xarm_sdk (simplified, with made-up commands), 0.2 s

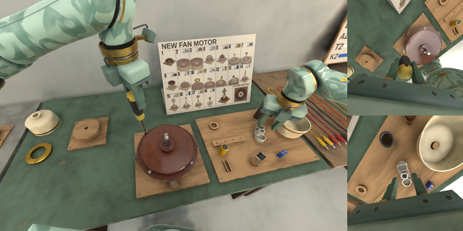R 509 -311 64, 1 0 -100, -30 -95 0, 39. L 423 132 233, 1 -2 -100, -66 -76 1, 31. Base. Head 6 50. Camera 162 8 495, 64 6 -77, 10 -100 0
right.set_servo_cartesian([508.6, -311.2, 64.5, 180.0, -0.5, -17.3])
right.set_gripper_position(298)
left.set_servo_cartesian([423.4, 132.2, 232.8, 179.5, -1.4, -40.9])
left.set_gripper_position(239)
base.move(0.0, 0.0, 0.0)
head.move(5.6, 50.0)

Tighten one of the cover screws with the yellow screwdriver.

right.set_servo_cartesian([508.7, -311.1, 64.1, 179.9, -0.5, -17.3])
left.set_servo_cartesian([423.3, 131.6, 229.7, 179.3, -1.2, -69.0])
left.set_gripper_position(166)
head.move(5.7, 50.1)
